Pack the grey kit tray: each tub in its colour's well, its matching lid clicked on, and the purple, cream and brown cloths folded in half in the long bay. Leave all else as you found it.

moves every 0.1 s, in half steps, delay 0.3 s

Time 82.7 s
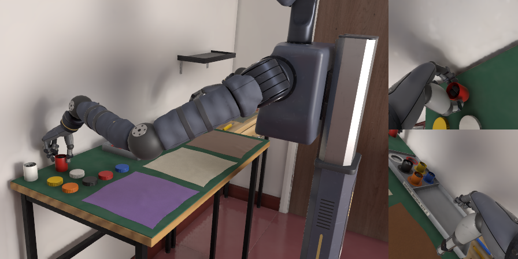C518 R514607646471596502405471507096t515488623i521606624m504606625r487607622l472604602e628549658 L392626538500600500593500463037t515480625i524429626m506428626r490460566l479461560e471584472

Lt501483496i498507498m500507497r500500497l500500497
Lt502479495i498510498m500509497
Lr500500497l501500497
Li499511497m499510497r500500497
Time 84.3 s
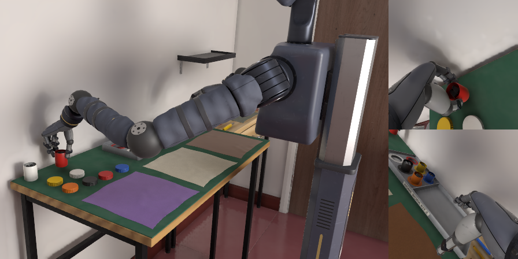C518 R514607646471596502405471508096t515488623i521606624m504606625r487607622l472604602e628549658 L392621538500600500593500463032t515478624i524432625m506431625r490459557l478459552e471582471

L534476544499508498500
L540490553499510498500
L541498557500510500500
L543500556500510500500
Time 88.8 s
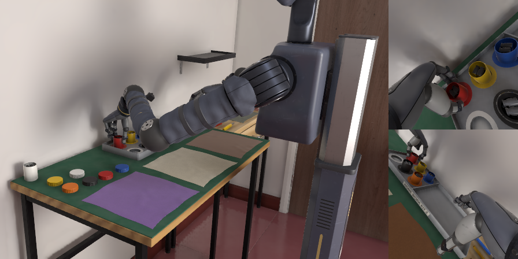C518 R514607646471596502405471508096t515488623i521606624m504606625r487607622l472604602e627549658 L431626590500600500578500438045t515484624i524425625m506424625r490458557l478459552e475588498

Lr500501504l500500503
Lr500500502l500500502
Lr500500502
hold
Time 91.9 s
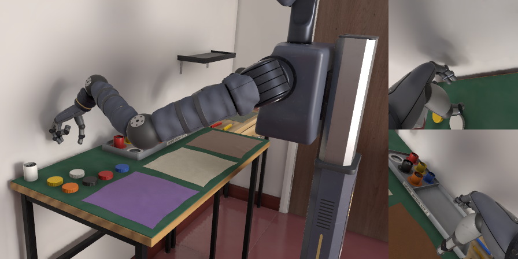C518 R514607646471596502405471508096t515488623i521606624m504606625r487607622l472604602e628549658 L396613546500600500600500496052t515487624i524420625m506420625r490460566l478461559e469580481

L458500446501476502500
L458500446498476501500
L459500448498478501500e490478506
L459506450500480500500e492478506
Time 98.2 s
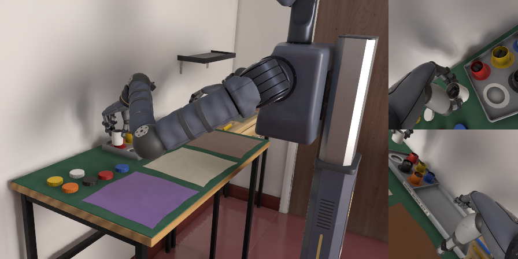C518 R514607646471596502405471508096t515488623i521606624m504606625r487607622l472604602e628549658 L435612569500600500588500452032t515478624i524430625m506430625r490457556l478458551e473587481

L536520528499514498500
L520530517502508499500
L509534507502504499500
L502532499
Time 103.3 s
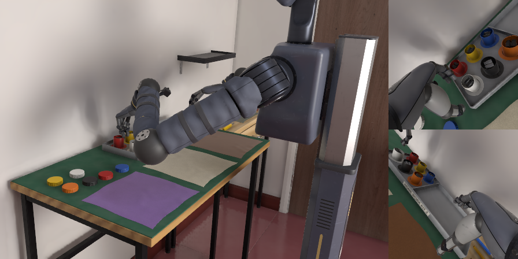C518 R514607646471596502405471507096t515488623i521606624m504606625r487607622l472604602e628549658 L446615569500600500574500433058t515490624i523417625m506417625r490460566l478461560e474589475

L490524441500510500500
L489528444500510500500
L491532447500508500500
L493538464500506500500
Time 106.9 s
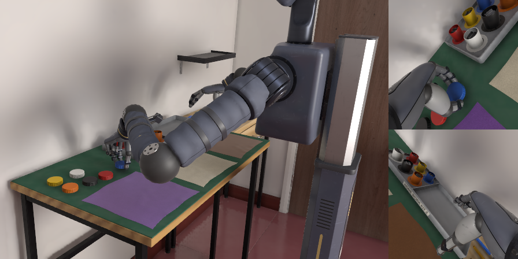C518 R514607646471596502405471508096t515488623i521606624m504606625r487607622l472604602e628549658 L442630544500600500564500423037t515480624i523428625m505428625r490459557l478459552e482588449

L504460550e475494549
L506466560
L506472565500498500500
L506482567
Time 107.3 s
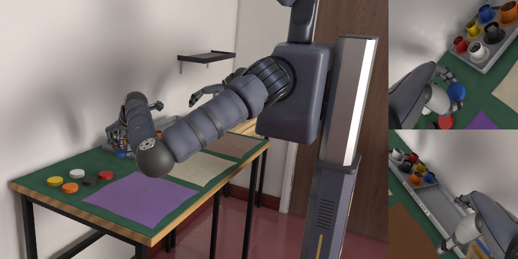C518 R514607646471596502405471507096t515488623i521606624m504606625r487607622l472604602e628549658 L443620549500600500564500423037t515480624i523428625m505428625r490457556l478458551e479586452

L505490569
L507496569500498500500
L507500569
L505500569
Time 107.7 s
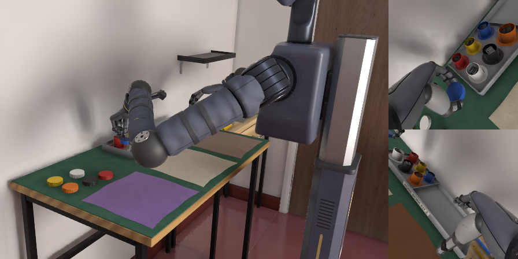C518 R514607646471596502405471508096t515488623i521606624m504606625r487607622l472604602e627549658 L444615564500600500565500424037t515480624i523428625m505428625r490457556l478458551e474586466

L507500569
L507498569501498502500
L507500569
L505500569
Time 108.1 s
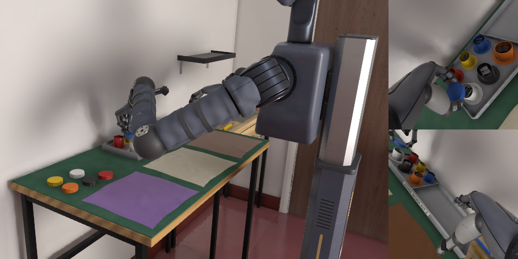C518 R514607646471596502405471508096t515488623i521606624m504606625r487607622l472604602e627549658 L445615579501600500566500425037t515480624i523428625m505428625r490457556l478458551e473588482

L505500569500498500500
L505498569
L507498569
L507498569501498502500
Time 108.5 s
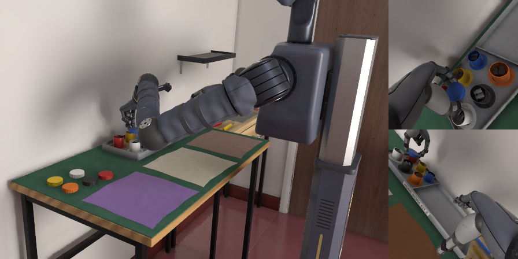C518 R514607646471596502405471508096t515488623i521606624m504606625r487607622l472604602e627549658 L446615594500600500566500425037t515480624i523428625m505428625r490457556l478458551e474587497

L506500567e513478562
L506500560
L505500552
L504508540
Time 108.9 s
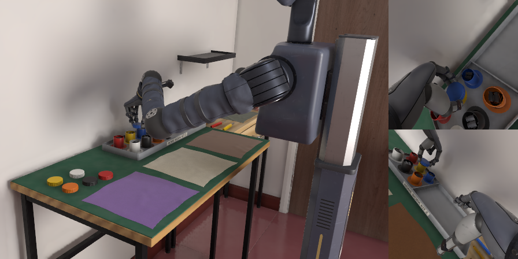C518 R514607646471596502405471508096t515488623i521606624m504606625r487607622l472604602e627549658 L448615609500600499567499426037t515480624i523428625m505428625r490457556l478458551e477584512

L503516527
L501520513
L501518502
L499512498
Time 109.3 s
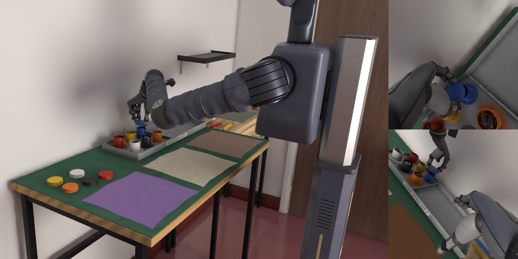C518 R514607646471596502405471508096t515488623i521606624m504606625r487607622l472604602e628549658 L449616620500600499567499426037t514480624i523428625m505428625r490457556l478458551e480580523

hold
hold
hold
hold
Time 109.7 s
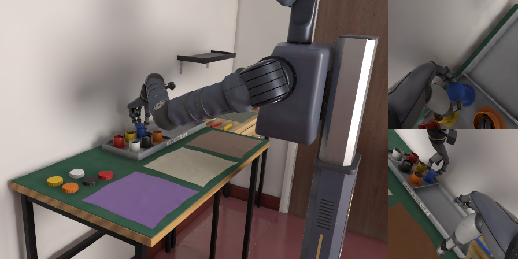C518 R514607646471596502405471508096t515488623i521606624m504606625r487607622l472604602e628549658 L449619621500600500568500426037t514480624i523428625m505428625r490457556l478458551e481581524

L499500498502498499500
hold
L500500500502500499500
L500502500504500498500
L499502498504500498500
L499502498504500498500
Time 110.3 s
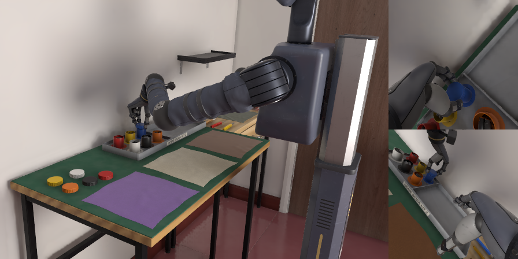C518 R514607646471596502405471508096t515488623i521606624m504606625r487607622l472604602e628549658 L449619621500600501568500427037t514480624i523428625m505428625r490457556l478458551e481581524

L500506500
L502510499
L503510501
L500510500
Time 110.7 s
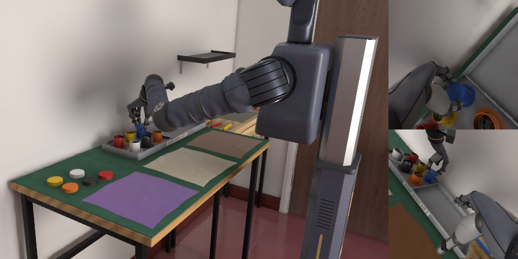C518 R514607646471596502405471508096t515488623i521606624m504606625r487607622l472604602e628549658 L449620621501600503568502427037t514480624i523428625m505428625r490457556l478458551e481582523

L500508500
L500506500
Lt503462486i498520494m501518494
hold
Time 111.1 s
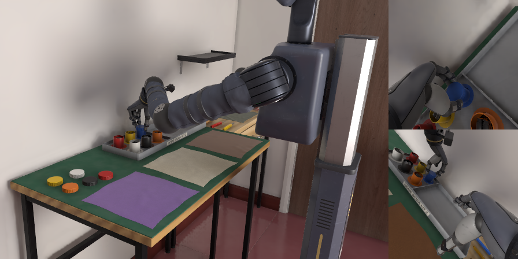C518 R514607646471596502405471508096t515488623i521606624m504606625r487607622l472604602e628549658 L449622621501600503568501427037t514480624i523428625m505428625r490457556l478458551e482583523

hold
hold
hold
hold
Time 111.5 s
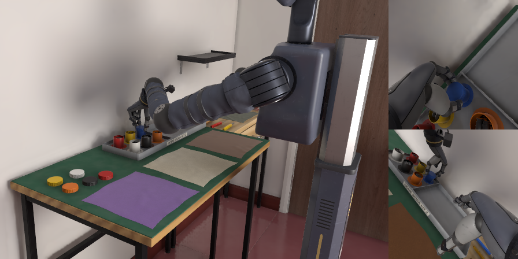C518 R514607646471596502405471507096t515488623i521606624m504606625r487607622l472604602e628549658 L449622621501600503568502427037t514480624i524428625m507427625r490457556l478458551e482583523

L499504498
hold
L499508498499500498500
L500510500t506462486
L500512500
L499514498
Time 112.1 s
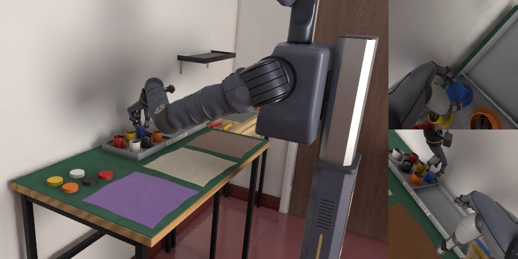C518 R514607646471596502405471508096t515488623i521606624m504606625r487607622l472604602e628549658 L449623621501600504568502427037t513480624i524429625m507427625r490457556l478458551e482583523

L499516498
hold
hold
L500516500
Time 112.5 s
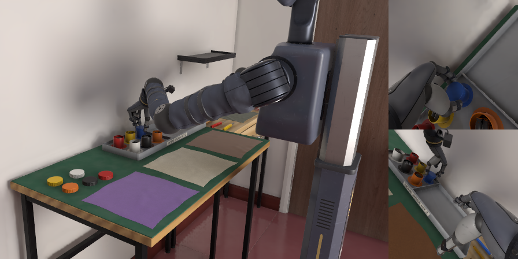C518 R514607646471596502405471507096t515488623i521606624m504606625r487607622l472604602e628549658 L449623621502600504568502427037t513480624i524429625m507427625r490457556l478458551e482583523

Lt507462486
L499518498
L499520498
hold
L500522500
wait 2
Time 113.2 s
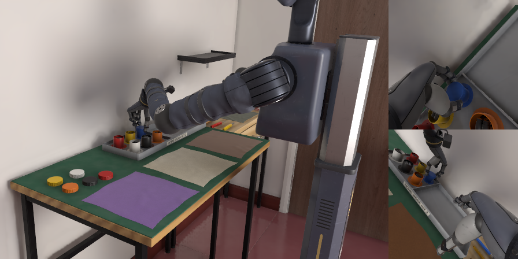C518 R514607646471596502405471507096t515488623i521606624m504606625r487607622l472604602e628549658 L449623621501600504568502427037t514480624i524429625m507427625r490457556l478458551e482583523

R497502503 L500518500
L500516500
L500512500
L502506499t508461486
L499502498
L499496498
L499492498
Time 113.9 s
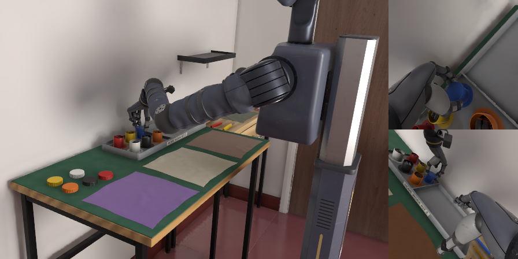C518 R514607646471596502405471507096t515488623i521606624m504606625r487607622l472604602e628549658 L449623621502600504568502427037t514480624i524429625m507427625r490457556l478458551e482583523

L500488500t502461486i496521494
L500488500
L502490499
hold
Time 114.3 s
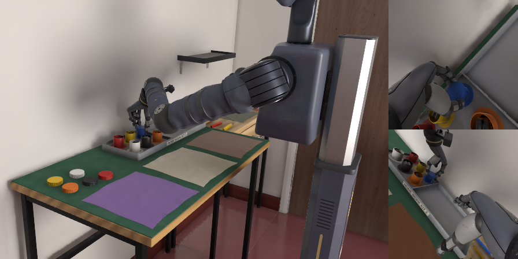C518 R514607646471596502405471508096t515488623i521606624m504606625r487607622l472604602e628549658 L449622621502600503568501427037t519480624i524428625m507428625r490457556l478458551e482583523

L500498500
hold
Lt500461486i498521494
hold
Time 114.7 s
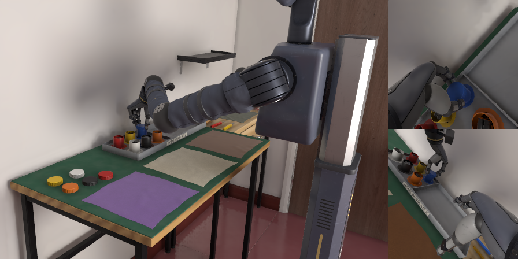C518 R514607646471596502405471508096t515488623i521606624m504606625r487607622l472604602e628549658 L449620621502600503568501427037t518480624i522428625m507428625r490457556l478458551e482582523

L500496500
L498494501
L498494501
hold
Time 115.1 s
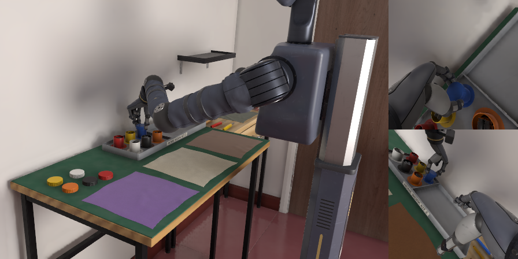C518 R514607646471596502405471508096t515488623i521606624m504606625r487607622l472604602e628549658 L449620621502600503568501427037t516480624i522428625m507428625r490457556l478458551e482582523

hold
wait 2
L499502498501500502500
L500502500499500503500
L502502499499500503500
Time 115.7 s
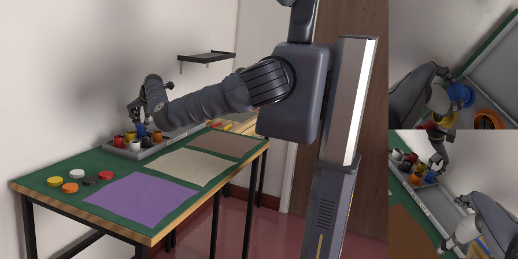C518 R514607646471596502405471508096t515488623i521606624m504606625r487607622l472604602e628549658 L448619621502600503568501427037t515480624i523428625m507428625r490457556l478458551e482582523

L502500499500500504500
hold
L500502500499500503500
L501504502
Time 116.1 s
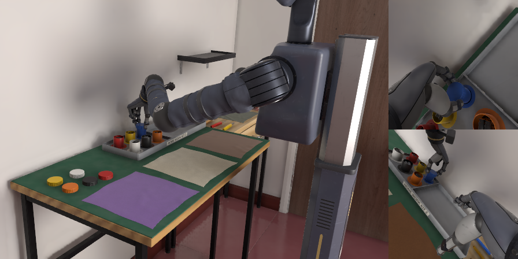C518 R514607646471596502405471508096t515488623i521606624m504606625r487607622l472604602e628549658 L448620621500600503568502427037t515480624i523428625m507428625r490457556l478458551e482582523

L503506501
L502510499
L499510498
L497508499
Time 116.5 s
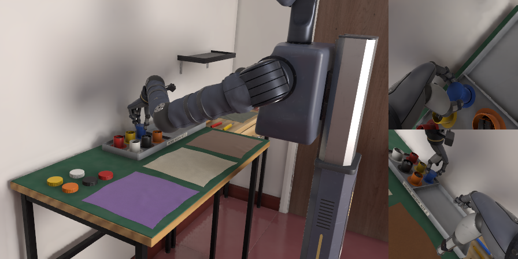C518 R514607646471596502405471508096t515488623i521606624m504606625r487607622l472604602e628549658 L449620621498600502568503427037t515480624i523428625m507428625r490457556l478458551e482582523

L500506500
L500506500
Lt502462486i499520494
hold
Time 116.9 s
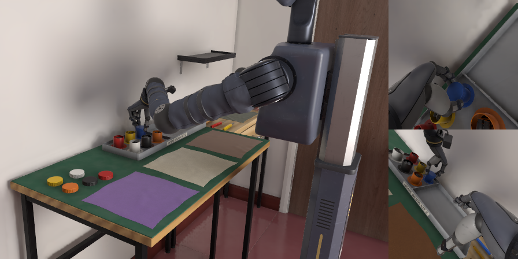C518 R514607646471596502405471508096t515488623i521606624m504606625r487607622l472604602e628549658 L448623621498600502568503427037t515480624i523428625m507428625r490457556l478458551e482583523

hold
Lt501480495i498510498m500510497
Lt501500500i499500500m500501500
Lt501501500i499498500m500499500
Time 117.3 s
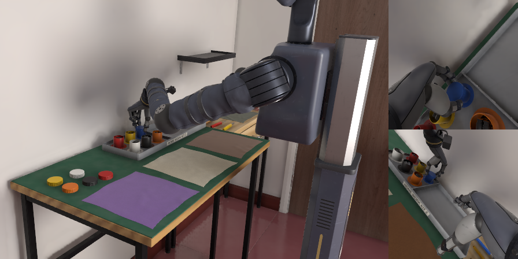C518 R514607646471596502405471507096t515488623i521606624m504606625r487607622l472604602e628549658 L449623621498600502568503427037t514480624i524429625m507427625r490457556l478458551e482583523

Lt501502500i499497500m500498500
Lt501503500i499496500m500497500
Lt501507500i500492500m500492500r500501502l500501501
Lt501508500i500491500m499490500r500504504l501502505
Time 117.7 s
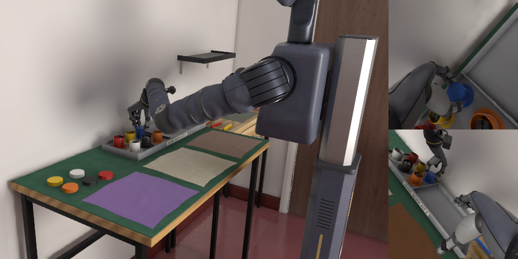C518 R514607646471596502405471508096t515488623i521606624m504606625r487607622l472604602e628549658 L448623621498600502568503427042t514483624i524427625m507426625r490457556l478458551e482583523

Lt500505500i500494500m499494500r500501505l500501504
Lt500501500i500498500r500501503l501502504
Lm500501500r500499504l501501504
Ll501501504
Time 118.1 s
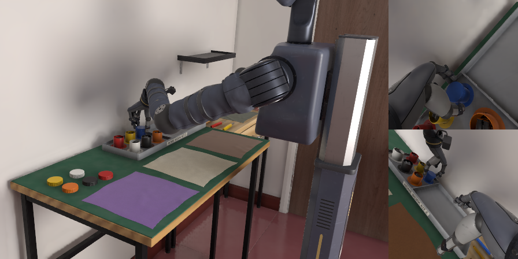C518 R514607646471596502405471508096t515488623i521606624m504606625r487607622l472604602e628549658 L448623621498600502568503427058t515490624i523417625m507417625r490459559l478460554e482583523

Lr500500503
hold
Lr500500502
Lr500501501
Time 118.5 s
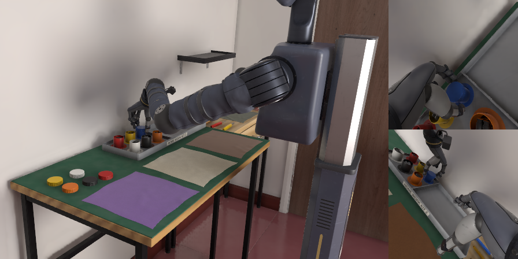C518 R514607646471596502405471508096t515488623i521606624m504606625r487607622l472604602e628549658 L448623621498600502568503427058t515490624i523417625m506417625r490459564l479461559e482583523

L502496499r500501501
L502488499
L500478500
L499470498
L497468488e486486486
L494476470
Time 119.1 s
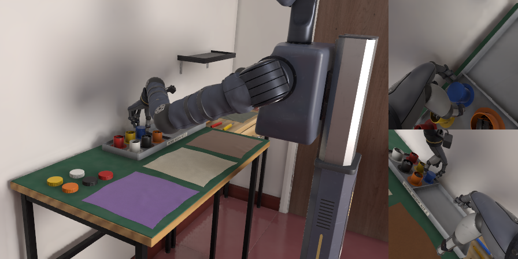C518 R514607646471596502405471508096t515488623i521606624m504606625r487607622l472604602e628549658 L449621621498600502568503427058t515490624i523417625m506417625r490460566l479461559e482583523

R499500498 L491486452500502500500
L489494437
L488498429499502498500
L487500427
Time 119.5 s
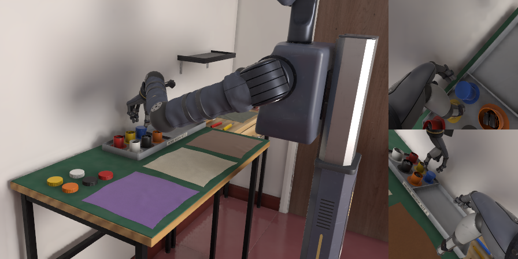C518 R514607646471596502405471508096t515488623i521606624m504606625r487607622l472604602e628549658 L448616617498600502568503427058t515490624i523417625m506417625r490460566l479461559e479581520

L488502429
L488500429497500499500
L488500429497502499500
L486500430
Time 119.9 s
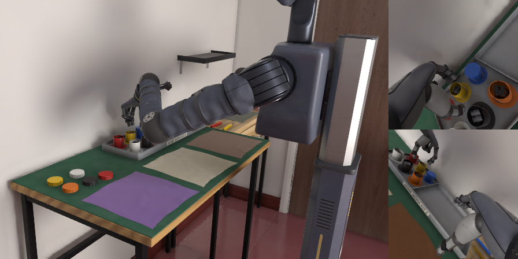C518 R514607646471596502405471507096t515488623i521606624m504606625r487607622l472604602e627549658 L445615601498600502567503426058t515490624i523417625m506417625r490460566l479461559e475585506

L486502430e489498433
L486500430499500498500e492494434
L488500429498502496500
L488500429
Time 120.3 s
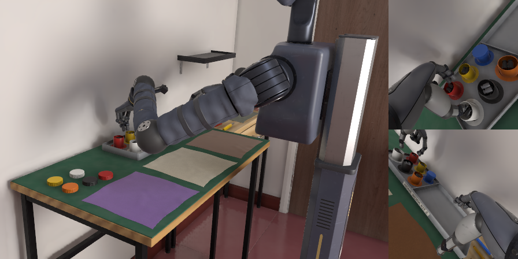C518 R514607646471596502405471508096t515488623i521606624m504606625r487607622l472604602e627549658 L442615584498600501566502425058t515490624i523417625m506417625r490460566l479461559e473587488

L488502429
L488504429
L486506430497502499500
L486510430
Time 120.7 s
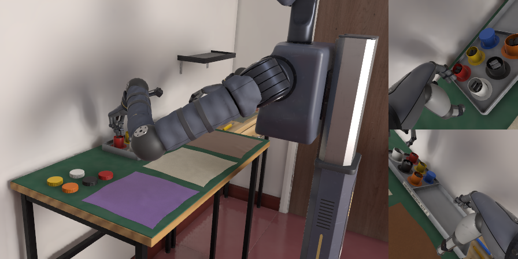C518 R514607646471596502405471507096t515488623i521606624m504606625r487607622l472604602e627549658 L439615570500600501566501425058t515490624i523417625m506417625r490460566l479461559e473586477

L486514430
L488516429
L488516431
L488514431500502500500
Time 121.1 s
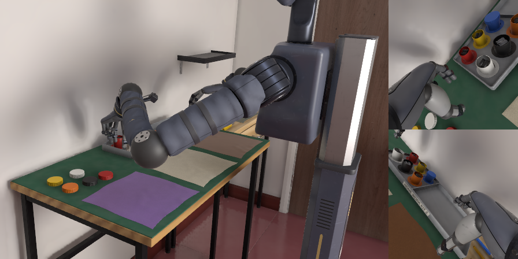C518 R514607646471596502405471507096t515488623i521606624m504606625r487607622l472604602e627549658 L437617555500600500565500424058t515490624i523417625m506417625r490460566l479461559e474585463

L486516430
L486516430
L489522442
L495534461
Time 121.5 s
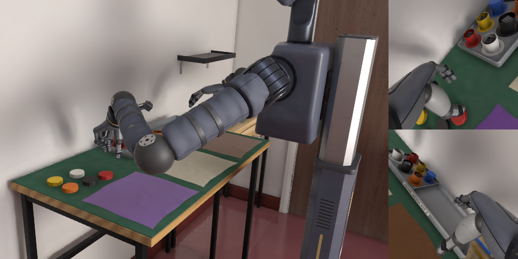C518 R514607646471596502405471507096t515488623i521606624m504606625r487607622l472604602e627549658 L434621540500600500564500424058t515490624i523417625m506417625r490460566l479461559e479583449

L498542479
L499540492
L499534498
L500524500
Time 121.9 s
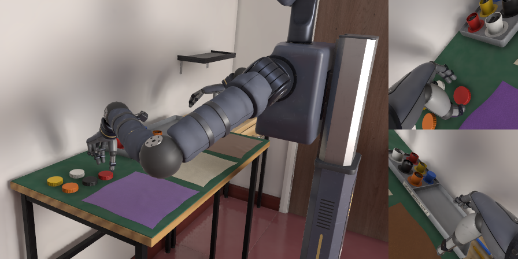C518 R514607646471596502405471507096t515488623i521606624m504606625r487607622l472604602e627549658 L432628529500600500564500423058t515490624i523417625m506417625r490460566l479461559e484580439

L500516500
hold
hold
hold
